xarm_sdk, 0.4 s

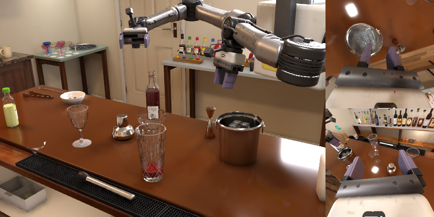R 447 -446 342, 59 79 -17, 80 -60 0, 87. L 357 -24 258, 24 -6 -97, -14 -99 3, 39. Base. Camera 1174 849 629, -51 -78 -36, -83 56 -4
right.set_servo_cartesian([446.8, -446.3, 341.5, -179.2, -79.9, 52.6])
right.set_gripper_position(783)
left.set_servo_cartesian([357.1, -24.5, 257.7, 178.5, -14.1, -7.5])
left.set_gripper_position(353)
base.move(0.0, 0.0, 0.0)

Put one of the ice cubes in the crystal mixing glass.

right.set_servo_cartesian([446.7, -446.1, 341.3, -178.9, -80.0, 52.3])
left.set_servo_cartesian([337.8, 23.7, 216.4, 179.9, -0.8, -3.0])
base.move(-0.1, -0.1, 0.0)
